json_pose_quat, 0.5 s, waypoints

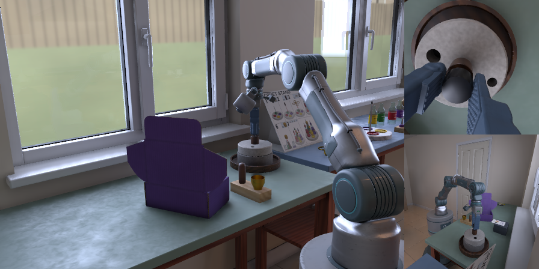R 719 -75 151, 0 0 -100, -86 51 0, 30. Base. Camera -608 656 516, 91 -34 -24, -36 -93 -3
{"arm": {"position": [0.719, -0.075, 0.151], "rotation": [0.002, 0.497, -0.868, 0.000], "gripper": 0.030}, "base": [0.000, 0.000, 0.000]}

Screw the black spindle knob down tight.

{"arm": {"position": [0.734, -0.069, 0.150], "rotation": [0.000, -0.071, -0.997, -0.005], "gripper": 0.024}}
